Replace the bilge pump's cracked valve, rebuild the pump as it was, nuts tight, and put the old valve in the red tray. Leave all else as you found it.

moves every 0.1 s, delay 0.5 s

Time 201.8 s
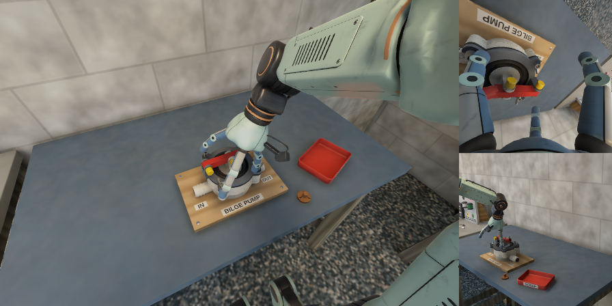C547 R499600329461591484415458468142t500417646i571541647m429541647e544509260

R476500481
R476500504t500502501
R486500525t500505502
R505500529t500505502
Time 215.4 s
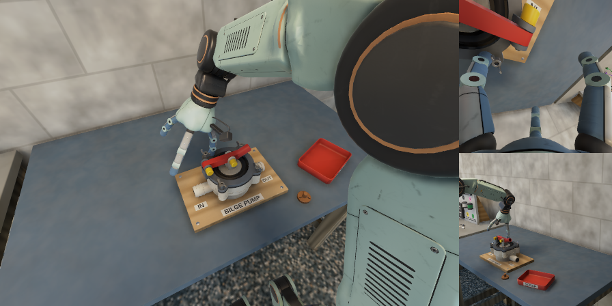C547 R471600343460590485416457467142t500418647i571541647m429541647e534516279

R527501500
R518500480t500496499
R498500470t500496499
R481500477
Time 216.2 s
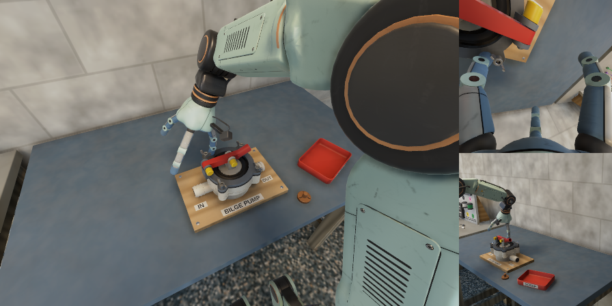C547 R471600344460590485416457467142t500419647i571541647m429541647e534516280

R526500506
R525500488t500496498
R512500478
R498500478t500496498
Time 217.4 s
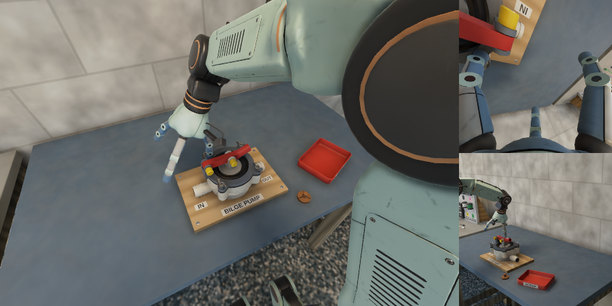C547 R468600338461591485416458467142t500413644i571541647m429541647e535515277

hold
hold
Rt500497499
R500501504t500496498
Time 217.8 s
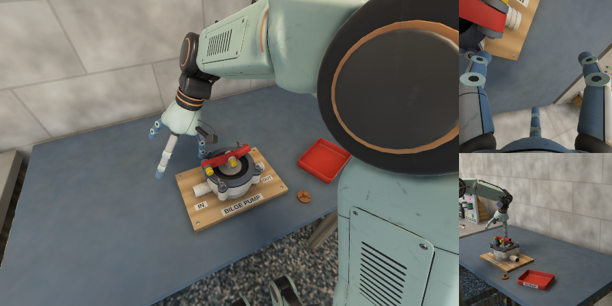C547 R463600341461591484415458468142t500418647i571541647m429541647e532517281

Rt500495498
Rt500494498
Rt500493497
R500501501t500506498i491495500m509495500
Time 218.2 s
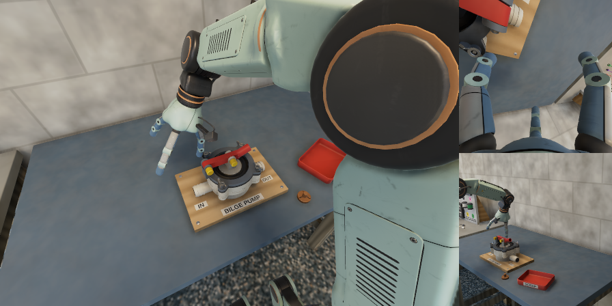C547 R463600343461591484415458469142t500423649i571541647m429541647e531517282

R500501496t500508499i490494500m510494500
R501499492t500509499i491495499m509495499
R502496491t500507499i492495499m508495499
R503492494t500506500i491494500m509495500
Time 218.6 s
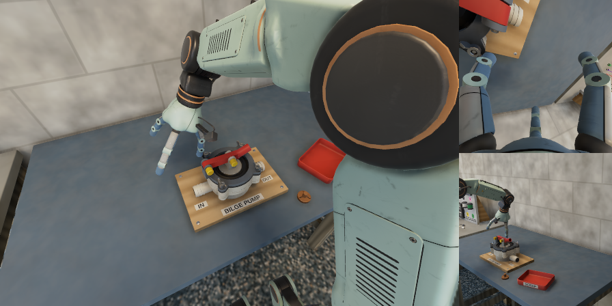C547 R463600343461591484415458469142t500422648i571541647m429541647e531517282

R503488496t500505500i490494500m510494500
R506485496500501499500t500506500i490494500m510494500
R513485496500504498500t500507500i490494500m510494500
R524486497499507497500t500508500i490494500m510494500
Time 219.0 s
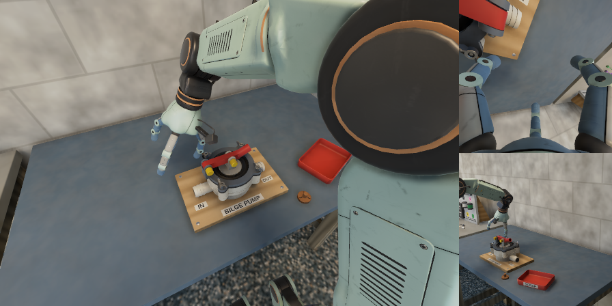C547 R463600341460591485415458468122t500431647i560535647m440535647e532517280

R539489496499511495500t500508500i490494500m510494500
R550494495499513494500t500508500i490494500m510494500
R553498494499514493500t500508500i489494500m510494500
R554501494499514492500t500509500i490494500m511494500
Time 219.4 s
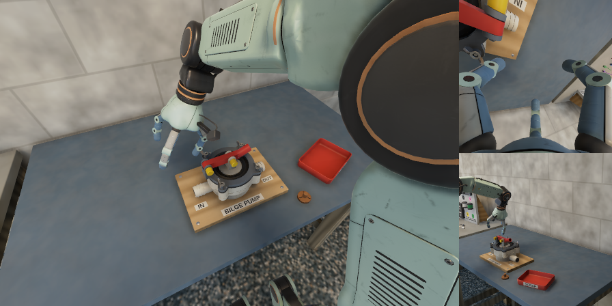C547 R465595339461591485415458468101t500438647i549528647m451528647e534515277

R555504494499514492500t500512500i495497500m505497500
R554507495499514493500t500512500i496498500m504498500
R553509495499514493500t500512500m502499500
R553511495499514492500t500502500i494497499m506497499
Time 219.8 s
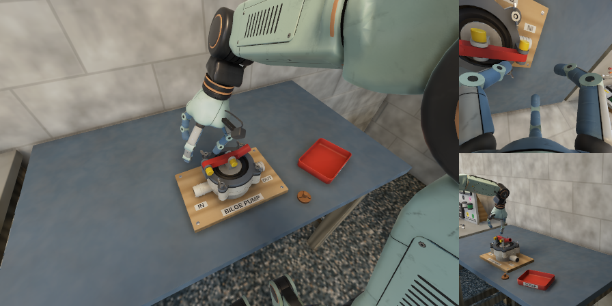C547 R483591337465593490408464484073t500449647i536520647m464521647e540511268

R554514495499514492500t500503500i499500500m501499500
R553516495499514492500t500503500
R551519495499514492500
R550523495499515492500i501500500
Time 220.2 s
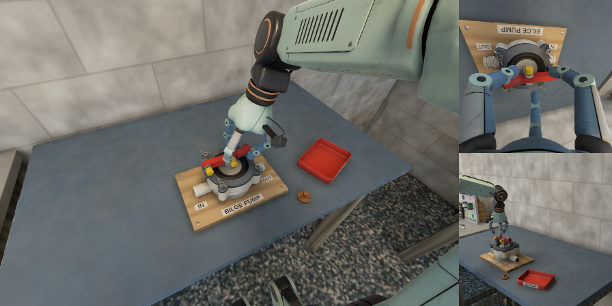C547 R507593335473596496404473505052t500463647i528516647m472516647e545509257

R548527496499515492500
R543532497499514492500
R536539498499514492500
R526539498499512493500
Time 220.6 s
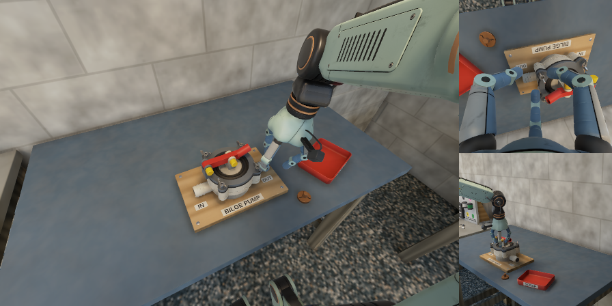C547 R531599332483598499405484526045t500468647i526515647m474515647e544509250

R515532499499509494500
R506521500500506496500
R501510500
hold
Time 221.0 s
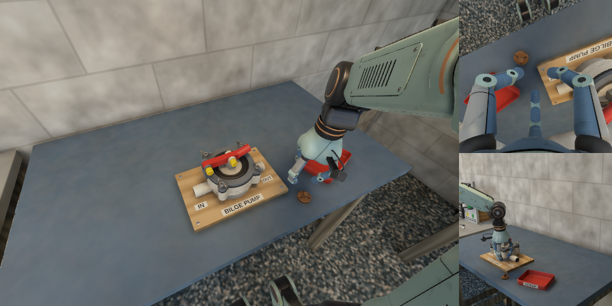C547 R549610330492600500411493544045t500469647i527515647m473515647e541509253

hold
hold
hold
R501510500t500511500i491495500m510495500
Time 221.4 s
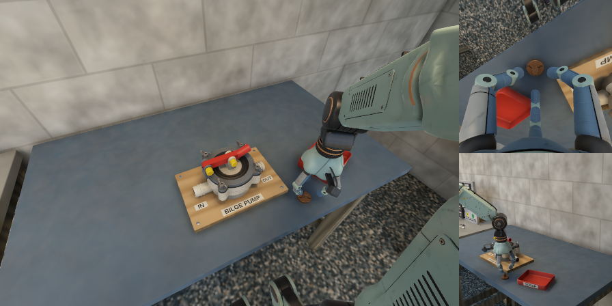C547 R556623330499600500417500556045t500469647i527515647m473515647e542510260

R501519500t500512500i489494500m511494500
R501521500t500513500i489494500m511494500
R500518500t500503499i497498499m503498499
R500510500t500506498i493496497m507496497
R500504500t500502499i498499499m502499499
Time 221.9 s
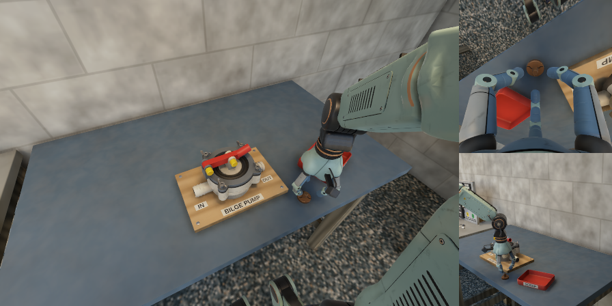C547 R556624330500600500418500557045t500470647i526515647m474515647e542510260

Rt500505499i495497498m505497498
Rt500506498i493496497m508496497
Rt500506497i491495496m509495496
Rt500505497
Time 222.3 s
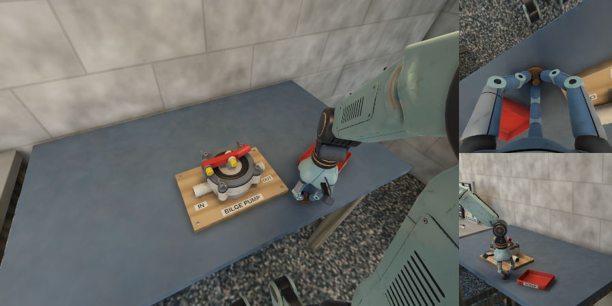C547 R557632329500600500418500557020t500483647i516509647m484509647e543511266

Rt500505498
hold
hold
hold
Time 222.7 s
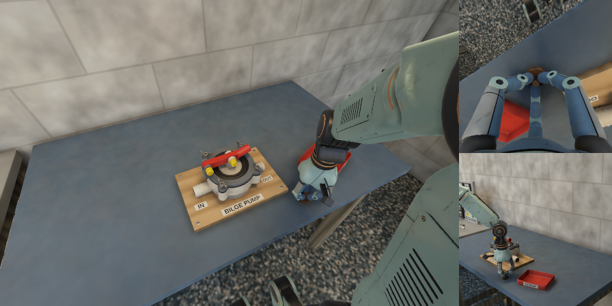C547 R557633330500600500418500557009t500488645i511506644m489506645e543511267

hold
R500499500
R500494500
R502487502
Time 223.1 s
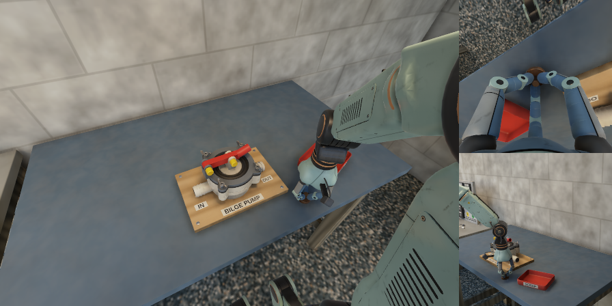C547 R557633330500600500418500557009t500488645i511506645m489506645e543511267

R509481512
R517478522
R524479532
R528483537
R530487539
R531490540
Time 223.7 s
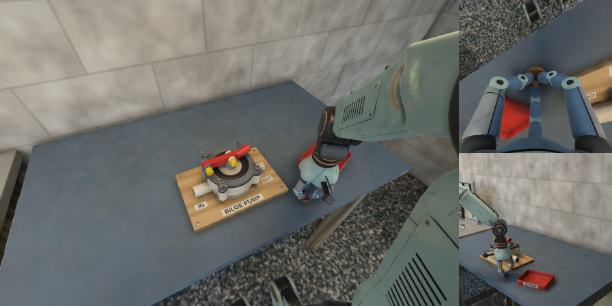C547 R557630330500600500418500557009t500488645i511506645m489506645e543510265

R530494539
R528497537
R521502528
R513506518
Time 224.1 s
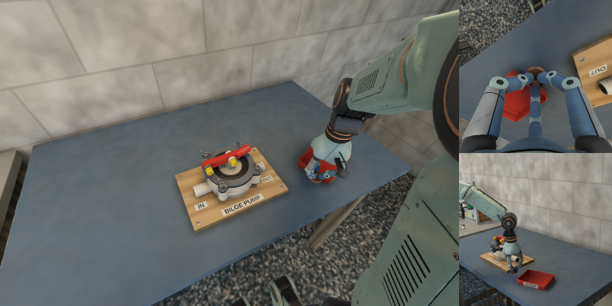C547 R567621343500600500418500557009t500488645i511506645m489506645e545512272

R506504508
hold
hold
hold
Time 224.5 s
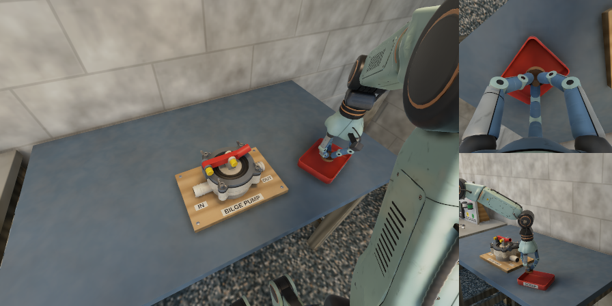C547 R578618358499600499418500557009t500488645i511506645m489506645e551517287

hold
R499509500
R497518500
R497522500
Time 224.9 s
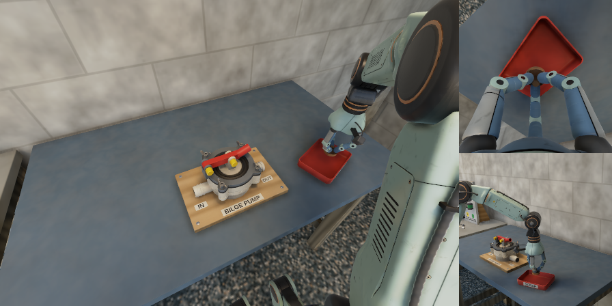C547 R584620365500600500418500557009t500488645i511506645m489506645e554520292

R498522500
R499519500
R500513500
R500506500
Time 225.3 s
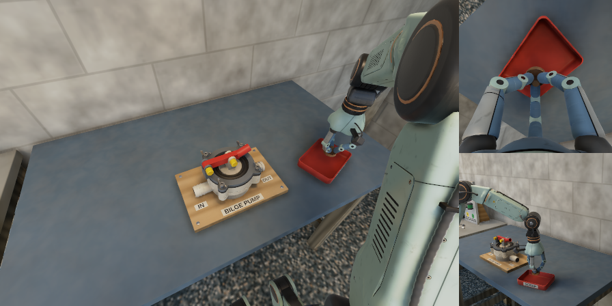C547 R583620365500600500418500557009t500488645i511506645m489506645e554520292

R500502500
hold
hold
Rt500502499i496498498m504498498
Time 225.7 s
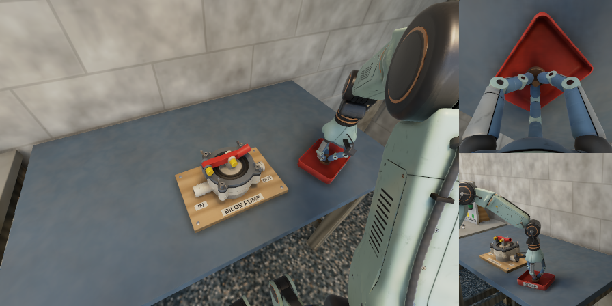C547 R582630364500600500418500557009t500488645i511506645m489506645e555522295

Rt500499500i499500500m501500500
Rt500498500i502501500m498501500
R500499500t500496500i504502500m496502500
R500494500t500496500i504502500m496502500
R500490500t500496500m497502500
R500492500t500496501i503502501m497502501
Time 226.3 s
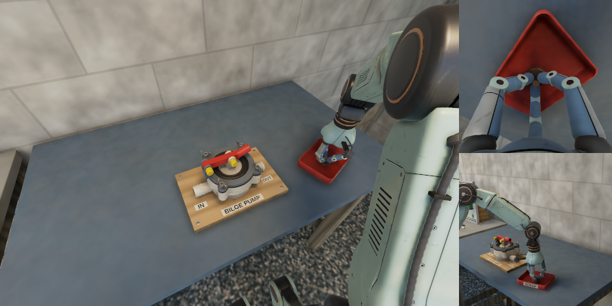C547 R582632365500600500418500557009t500488645i511506645m489506645e555523296

R500497500t500496501i503502501m497502501
Rm497502501
hold
R500498499t500493501i506504501m494504501
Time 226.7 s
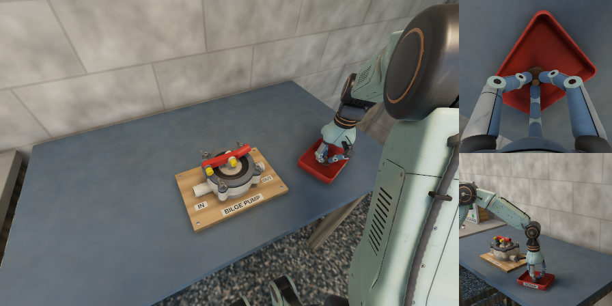C547 R582631365500600500418500557016t500484645i514508645m486508645e555522296

R499489497t500483501i515509501m485509501
R498478494t500485500
R496468486
R493462478
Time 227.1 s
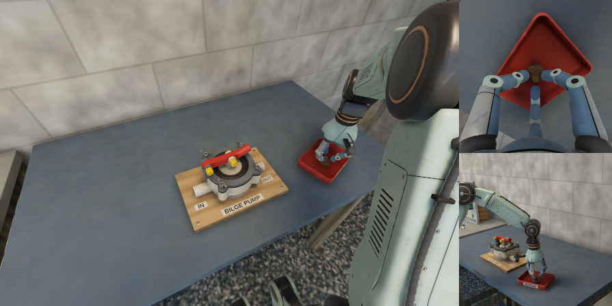C547 R582629364500600500418500557025t500479646i518510646m482510646e554522295

R491464472
R490468471
R492477477
R494485484
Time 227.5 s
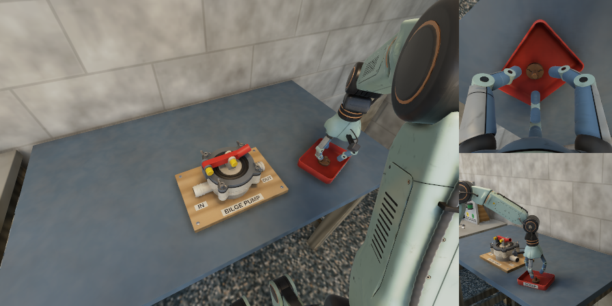C547 R582622362500600500418500557055t500464647i531518647m469518647e553520292

R497493492
hold
hold
hold
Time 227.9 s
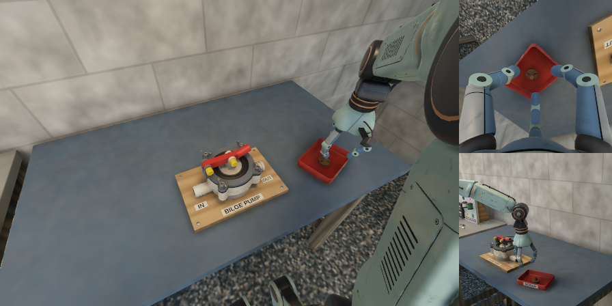C547 R578609352500600500418500557060t500462646i533519647m467519647e548513277

hold
hold
hold
hold
